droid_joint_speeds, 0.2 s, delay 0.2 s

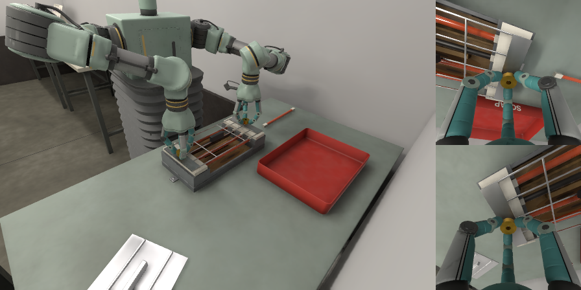R joints 109 31 -117 111 -104 81 -169, 458 -140 99, 0 0 -100, 76 65 0, 25, tips 0 -20 146, 16 11 146, -19 10 147. L joints 72 39 -67 119 -148 135 169, 428 169 100, 0 0 -100, -80 60 0, 24, tips 0 20 147, 17 -10 147, -17 -11 146. Torso joints 340. Base. Camera 963 -407 525, -63 52 -58, 62 79 3

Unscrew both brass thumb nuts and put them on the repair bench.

[0.00, 0.01, 0.00, -0.01, 0.01, 0.00, -0.03, 0.77, 0.000, -0.005, 0.000, 0.009, 0.002, 0.000, -0.009, 0.002, 0.001, 0.00, 0.00, 0.00, 0.00, 0.00, 0.00, 0.00, 0.74, 0.000, 0.019, -0.005, 0.018, -0.010, 0.000, -0.017, -0.009, 0.000, 0.000, 0.000, 0.000, 0.00]
